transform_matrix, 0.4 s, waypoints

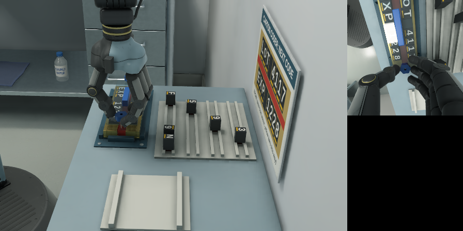R 678 130 76, 0 -1 -100, 89 46 0, 26, tips 0 -25 176, 30 16 177, 0 24 179, -30 18 177. Base. Camera 1296 -446 572, -54 66 -52, 77 64 2
matrix: -0.465 0.886 0.002 0.678 0.886 0.465 -0.005 0.130 -0.006 -0.001 -1.000 0.076; gripper: 0.026; thumb: 0.000 -0.025 0.176; index: 0.030 0.016 0.177; middle: 0.000 0.024 0.179; ring: -0.030 0.018 0.177
base: 0.000 0.000 0.000

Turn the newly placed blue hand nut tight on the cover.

matrix: -0.792 0.610 0.004 0.679 0.610 0.792 -0.004 0.129 -0.006 -0.001 -1.000 0.076; gripper: 0.035; thumb: 0.000 -0.032 0.176; index: 0.030 0.024 0.177; middle: 0.000 0.030 0.178; ring: -0.030 0.026 0.178
